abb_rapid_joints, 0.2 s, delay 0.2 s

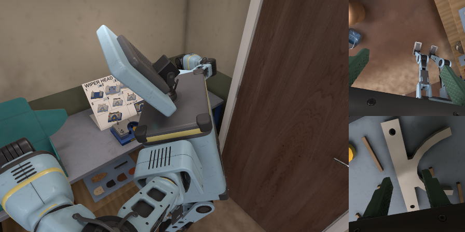R joints 109 128 -107 77 93 -75 6, 18 -782 911, 0 0 -100, -84 -54 0, 46. L joints -4 123 39 114 123 -88 41, 385 339 1185, 0 0 -100, 0 -100 0, 110. Torso joints 472. Base. Camera 31 621 1770, 1 -77 -64, -100 -4 3
T_ROB_R: MoveAbsJ [108.7,128.1,-106.6,77.3,92.8,-74.5,6.1], vmax, fine, tool0;
T_ROB_R: g_MoveTo 46.2;
T_ROB_L: MoveAbsJ [-4.4,123.0,38.6,113.9,122.6,-88.3,40.6], vmax, fine, tool0;
T_ROB_L: g_MoveTo 110.0;
Set_torso [472.3];
Set_base [0.0,0.0,0.0];

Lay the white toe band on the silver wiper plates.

T_ROB_R: MoveAbsJ [109.6,127.9,-108.7,76.9,92.6,-72.9,6.2], vmax, fine, tool0;
Set_base [0.0,0.1,0.0];
